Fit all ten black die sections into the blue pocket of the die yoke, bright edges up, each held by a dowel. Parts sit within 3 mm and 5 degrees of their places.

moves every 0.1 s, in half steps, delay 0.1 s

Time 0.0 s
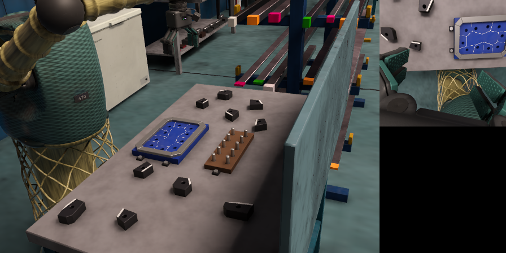C528 R485596593499600500429499430112e416536495

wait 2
R502500501499502497500
R504502502497504496500
R505504503498506495500
R507506504497508492500
R507508504495512488500
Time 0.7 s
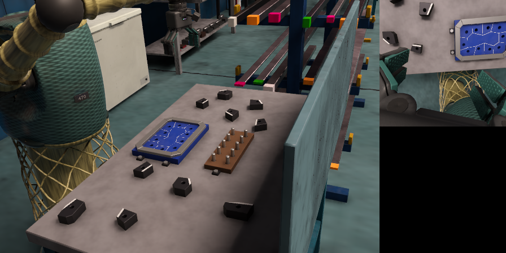C528 R486596594503600498426501433112e416535496

R511510505494514486500
R512510506495514484500
R515510506496516482500
R516512504495518479500
R517512506496518478500e488466523
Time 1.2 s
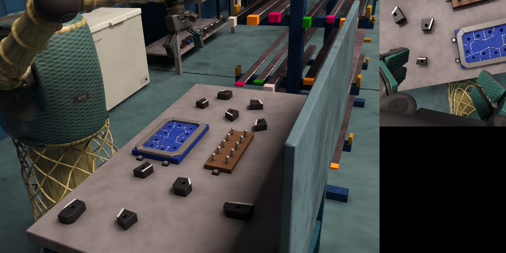C528 R490599595517598492418509444112e414529499

R519510507497518476500e486462527
R519510507499520472500e484462528
R519510507499518470500e484462528
R517510506501516471500e482460531
R515508510504516471500e481458533
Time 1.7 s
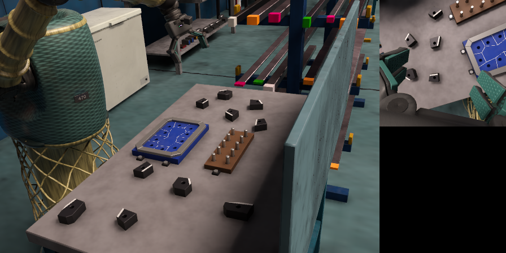C528 R495603596539591484414529458112e410520507

R512510511507516470500e480458535
R511510510508512471500e476458537
R510510512510510471500e474458538
R507510513515508472500e473458540
R505508512516504474500e474458538
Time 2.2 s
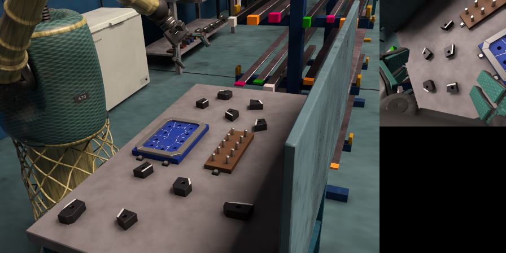C528 R499606599561578485421556473112e405508517

R503508511518502478500e472462537
R503510511522500480500e473466535
R503510513524498483500e475470532
R505506512527494487500e476472526
R506506510529492492500e477478519
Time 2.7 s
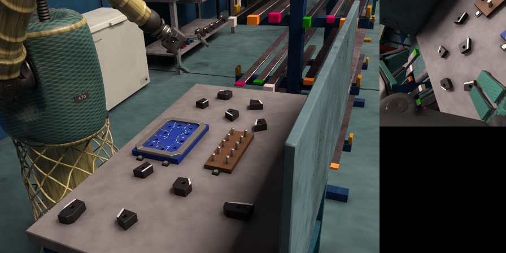C528 R500608602575566499434574487112e398498528

R505506507530490498500e477482513
R504506505530486502500e479486505
R502508501528486507500e483490498
R496512494525486513500e485492494
R490514484522486518500e486494493
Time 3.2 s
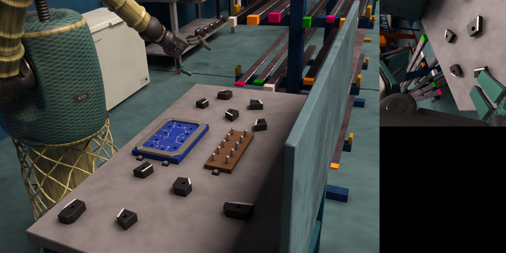C528 R501611604573564524434575501112e392493531

R482520475518488523500e484494492
R474526467511490526500e486494493
R470530458505494530500
R466530449501498532500e487494495
R462530442499500533500e488494494
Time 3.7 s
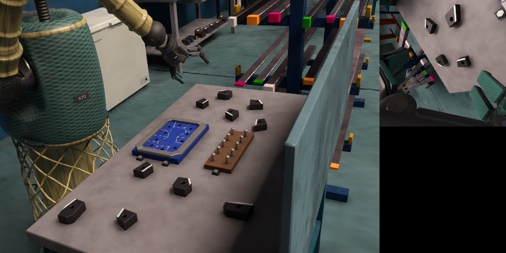C528 R495617595554575539418557503112e388491529

R459532432494502533500e487494498
R458530429491504531500e489494499
R459526427486506531500e488494501
R459522423484510530500e489494503
R460520421484512528500e491494504
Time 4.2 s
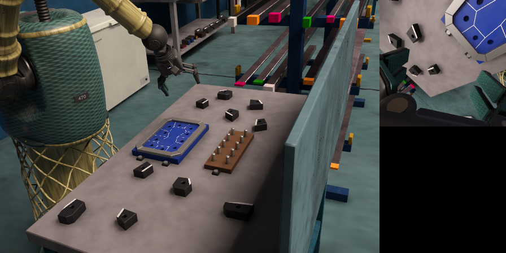C528 R483625575530590531405530503112e385490527

R463516423482512527500e494494504
R464514425481512524500e494496504
R469510430483512520500e494496504
R470504435482512518500e495496504
R476502442483510516500e495496504
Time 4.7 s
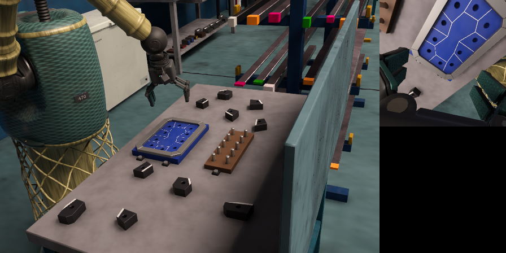C528 R473629554511598514401509512112e382489526

R478502451485510512500e497498505
R483500460488508510500e497496505
R486498466489506508500e497496505
R490498475490504506500e500498504
R494498486494502504500
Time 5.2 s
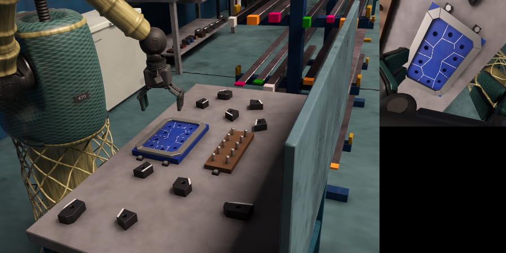C528 R467629542501600502402501519112e381489526

hold
hold
hold
hold
R500500500 B499500503
B498500514
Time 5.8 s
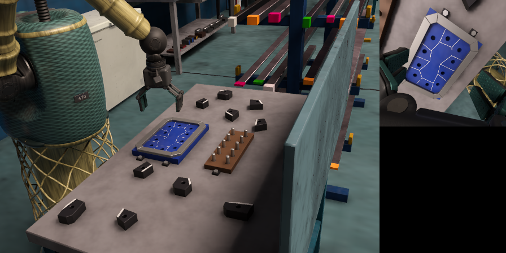C528 R466629540500600500402500520112e380488526

B495500529
R503500504 B492500542
R502500505 B490500554
B489499563
B488499569
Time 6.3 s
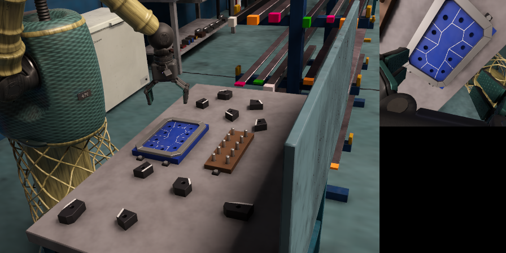C528 R472629557500600500400500508112e389488532

B488499570
R499500502 B488499569
B488499565
B489499557
B492499547
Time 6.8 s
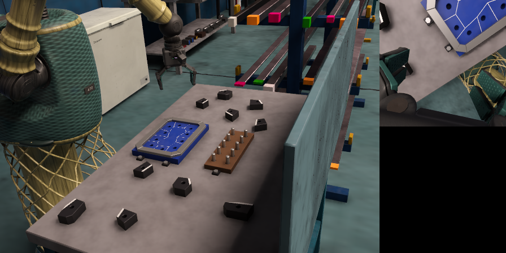C528 R478629595500600500402500481112e404488549

B494500534
R502500496 B496500519
hold
R499498497
hold
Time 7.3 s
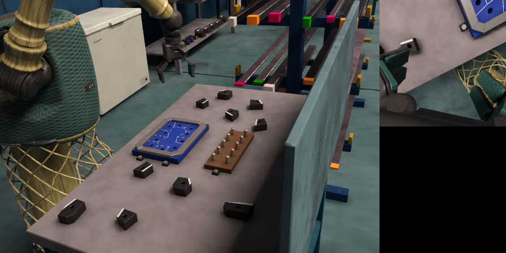C528 R477629611500600500404500470112e409488557

R500500500
hold
hold
R504504500500502500460
R512510504500504500460
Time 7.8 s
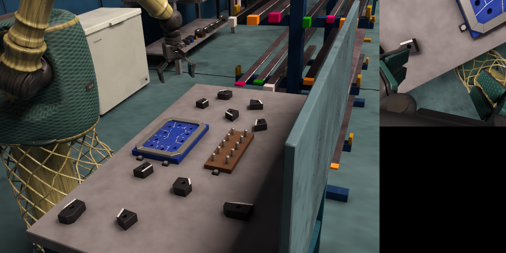C528 R478629610500600500404500471112e409488557

R528524507500506500460
R544540511500510500471
R557550516500514500500
R562554516500516500500e559542537
R560556515500516500500e559546535
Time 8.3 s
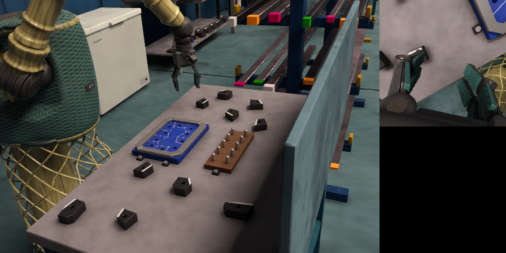C528 R489639613500600500402500480072e418494563

R558556514500516500500e556546536
R547556513499514497500e549544532
R536554509499510497500e540540527
R518550505e531532523
R506544501e523524516
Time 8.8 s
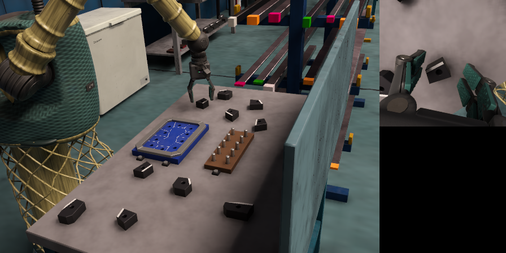C528 R502654616499600500400499492070e433507571

R500530500
R500514500
hold
R497500501500502500500
hold
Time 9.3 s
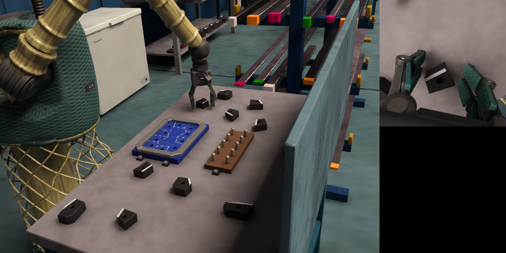C528 R502660616500600500400500492070e437511574

R500500500
R500500500500500500473
hold
hold
hold
